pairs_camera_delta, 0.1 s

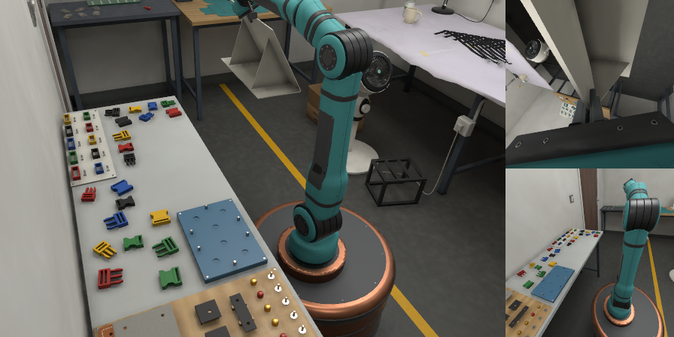R -5 -597 1610, 16 22 96, -81 58 0, 3. Base. Camera 1632, 4 -80 -60

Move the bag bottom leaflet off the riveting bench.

position x=+34 y=-15 z=+79 rotation rx=+0.2 ry=+0.4 rz=-0.2 grip=-3 | base forward=+0 left=+0 turn_left=+0.0
